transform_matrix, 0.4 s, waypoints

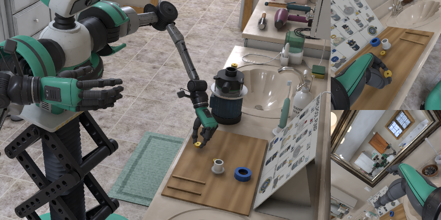R 426 -334 585, 31 95 -4, 95 -31 6, 96, tips 15 -12 123, 21 106 124, 4 106 125, -13 107 122, -28 104 102. L 413 276 38, -11 -30 -95, -94 33 1, 9, tips 15 -29 124, 15 -63 125, 7 -45 63, -10 -43 56, -22 -42 51. Base. Camera 1015 -1106 1077, -41 75 -51, 87 50 4
right matrix: -0.047 0.950 0.309 0.426 0.059 -0.306 0.950 -0.334 0.997 0.063 -0.042 0.585; gripper: 0.096; thumb: 0.015 -0.012 0.123; index: 0.021 0.106 0.124; middle: 0.004 0.106 0.125; ring: -0.013 0.107 0.122; little: -0.028 0.104 0.102
left matrix: -0.308 -0.945 -0.110 0.413 -0.896 0.327 -0.300 0.276 0.319 0.006 -0.948 0.038; gripper: 0.009; thumb: 0.015 -0.029 0.124; index: 0.015 -0.063 0.125; middle: 0.007 -0.045 0.063; ring: -0.010 -0.043 0.056; little: -0.022 -0.042 0.051
base: 0.000 0.000 0.000

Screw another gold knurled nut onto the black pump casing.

right matrix: -0.047 0.950 0.309 0.426 0.060 -0.306 0.950 -0.334 0.997 0.063 -0.042 0.585
left matrix: -0.295 -0.945 -0.140 0.414 -0.854 0.327 -0.406 0.276 0.429 0.000 -0.903 0.038; gripper: 0.000; thumb: 0.018 -0.046 0.118; index: 0.018 -0.046 0.119; little: -0.021 -0.041 0.052
